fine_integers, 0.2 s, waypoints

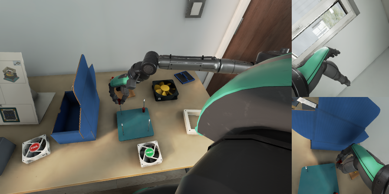R 442 -214 115, -5 14 -99, 87 50 3, 5, tips 15 35 124, 23 53 125, 6 57 125, -10 42 58, -21 41 53. L 406 436 742, 99 -7 15, -3 -96 -27, 96, tips 15 12 123, 21 -106 124, 4 -106 125, -13 -107 122, -28 -104 102. Base. Head -39 46. Camera 88 -51 567, 50 -44 -75, -63 -78 4
44189,-21448,11471,-15091,-26160,-1511,468,1456,3522,12411,2339,5275,12502,568,5705,12537,-983,4203,5804,-2131,4068,5263,40632,43606,74224,-19286,3417,-22555,9600,1506,1197,12309,2111,-10565,12424,396,-10619,12530,-1255,-10690,12154,-2814,-10440,10220,0,0,0,-6775,7986

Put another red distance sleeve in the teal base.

44061,-21464,8339,-15091,-26154,-1513,0,1448,4084,12242,2335,5194,12490,573,5263,12256,-993,4208,5810,-2124,4069,5340,40664,43595,74238,-19288,3418,-22553,9600,1503,1195,12310,2112,-10562,12425,395,-10616,12531,-1257,-10692,12153,-2814,-10438,10222,-14,8,1,-6767,7984
